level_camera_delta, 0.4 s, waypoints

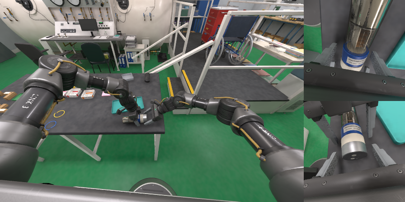R -42 600 410, -76 64 -6, -8 0 100, 84. L -96 605 406, 21 98 1, -8 0 100, 84. Base. Camera 634, 0 72 69, 100 0 0

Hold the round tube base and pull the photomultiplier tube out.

R499501500500501500460 L499502500500500500460 B500500500
